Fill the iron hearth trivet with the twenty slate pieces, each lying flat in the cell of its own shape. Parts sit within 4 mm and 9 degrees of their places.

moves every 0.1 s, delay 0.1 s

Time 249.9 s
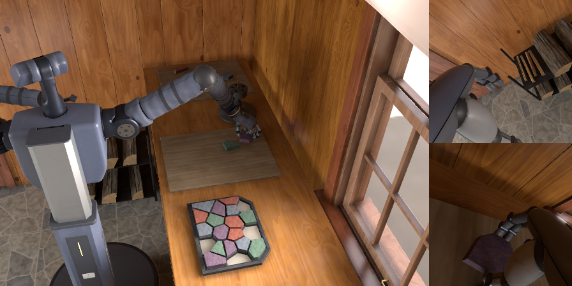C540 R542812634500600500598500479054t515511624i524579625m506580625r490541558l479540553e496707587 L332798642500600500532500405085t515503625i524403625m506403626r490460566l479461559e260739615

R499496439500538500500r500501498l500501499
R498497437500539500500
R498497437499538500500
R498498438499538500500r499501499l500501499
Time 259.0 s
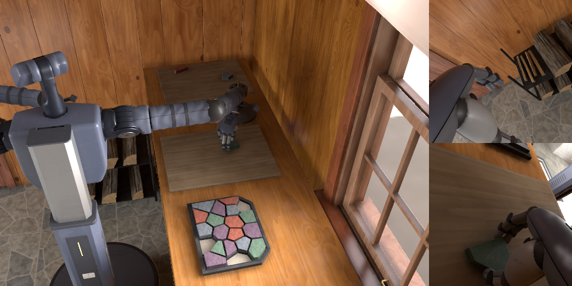C540 R522819632500600500457500410046t515514624i524575625m506576625r490540561l479539555e504742589 L332798642500600500532500405085t515503625i524403625m506403626r490460566l479461559e260739615

R491476485500511500500t500513499r500501497l500500498
R484482472500521500500
R477489461500529501500r500501498l500501498e498459464
R473492454500535501500
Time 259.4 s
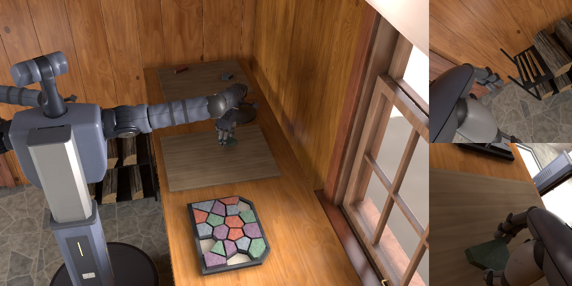C540 R517811624501600500438500422046t515514624i524575625m506575625r490541558l479540553e504728578 L332798642500600500532500405085t515503625i524403625m506403626r490460566l479461559e260739615

R471493451501538501500
R470494450500538500500t500514498r500501499l500501499
R470496450500538501500
R470497450500539501500e477470450
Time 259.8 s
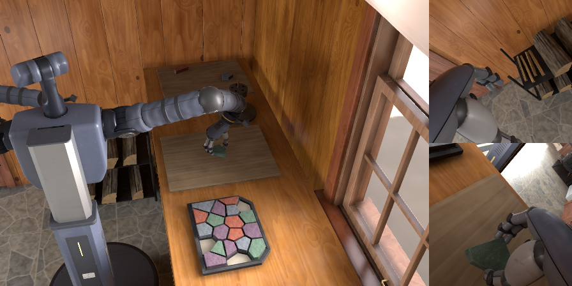C540 R505808603501600500406501466046t515514624i524575625m506575625r490542557l478541551e498710559 L332798642500600500532500405085t515503625i524403625m506403626r490460566l479461559e260739615

R471498449500539501500t501514498r499501499
R471500449500538501500
R471501451500537500500
R473501459500532501500e469478474
